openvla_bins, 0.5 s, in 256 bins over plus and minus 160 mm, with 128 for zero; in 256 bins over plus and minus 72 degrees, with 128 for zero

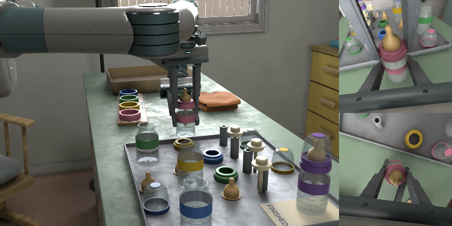R 47 -31 1165, 2 95 31, -94 13 -32, 55. L 49 24 1179, 11 74 -66, -99 6 -10, 56. Base. Camera 442, -2 -95 -31

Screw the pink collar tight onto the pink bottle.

128 128 128 128 128 128 133 128 128 128 128 128 128 100 128 128 128
